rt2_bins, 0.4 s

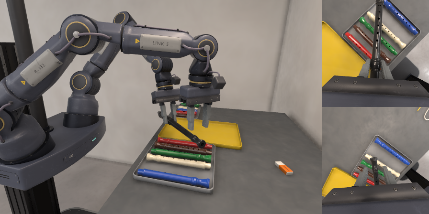R 618 -23 169, 0 0 -100, -77 -64 0, 42. L 494 128 113, 22 -26 -94, -77 -64 0, 29. Camera 661 -582 401, -26 92 -30, 96 28 0

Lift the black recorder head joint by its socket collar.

0 129 129 115 128 128 129 158 128 128 128 128 128 128 254
